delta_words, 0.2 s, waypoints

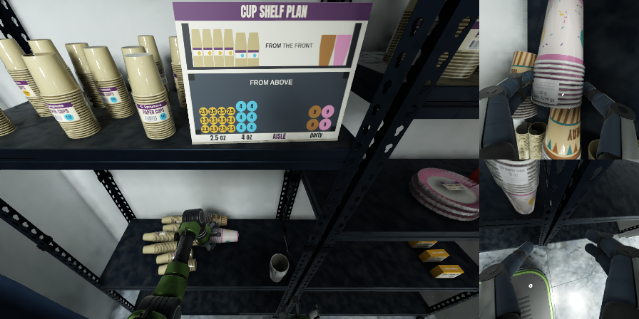R 218 842 190, 32 74 59, 94 -32 -10, 81, tips 0 -50 145, 12 48 147, -12 48 147. L -129 890 497, 30 83 47, -3 50 -87, 70, tips 0 42 145, 12 -45 147, -12 -45 147. Base. Head 0 38. Camera 1517, 0 62 79, 100 0 0

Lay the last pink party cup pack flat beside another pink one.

R right 0 open 1t500500500i500500500m500500500 L up 22 away 1 tipaway 0 close 15t500485498i500514499m500514499
